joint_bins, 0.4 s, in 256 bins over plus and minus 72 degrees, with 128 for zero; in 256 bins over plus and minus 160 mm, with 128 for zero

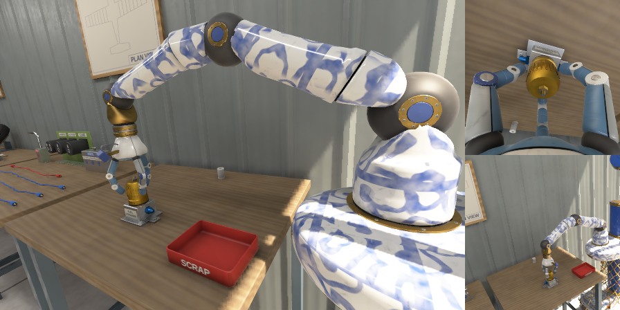R joints -4 58 4 54 -3 69 24, 673 68 947, -1 0 -100, 96 -27 -1, 63, tips 0 -39 146, 34 20 147, -35 20 147. Torso joints 573. Base. Camera 131 444 1171, 48 -84 -25, -87 -48 -8

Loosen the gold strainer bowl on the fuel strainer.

120 128 111 128 143 128 206 114 128 128 128 128 128 128 128 128 128 128 128 128 128
